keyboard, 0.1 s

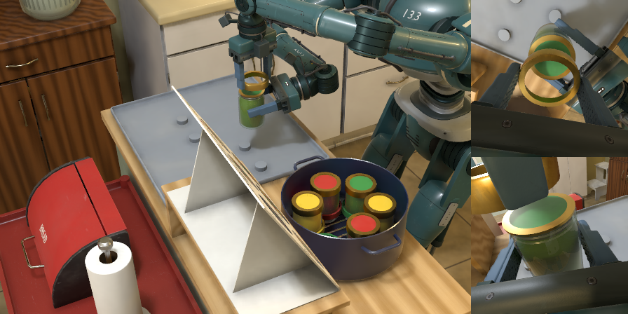R -13 976 1520, -96 18 -23, -24 -1 97, 66. L 2 894 1511, 0 100 0, 81 0 59, 71. Base. Camera 1141, -3 60 80, 100 5 0

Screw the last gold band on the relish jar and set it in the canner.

R> x12 L> a3 f2 w4 x13
